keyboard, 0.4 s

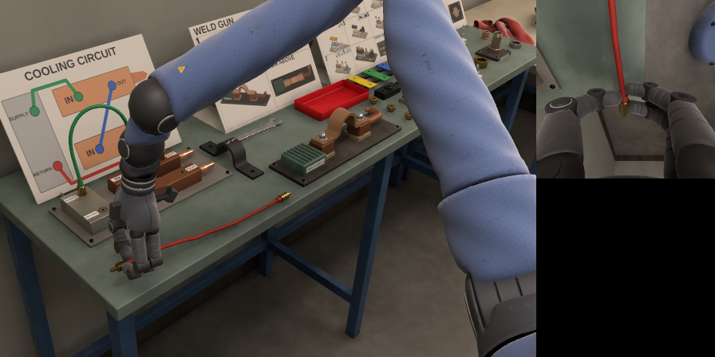R -227 809 879, -13 99 -7, 60 3 -80, 5, tips 0 -17 158, 15 7 161, -15 15 160. Base. Camera 856, 3 56 83, 100 -5 0

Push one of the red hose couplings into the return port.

> a16 r31 w34 i22 q7 j17 x5 thumb 0 4 -3 index 0 -4 -3 middle 0 -4 -2
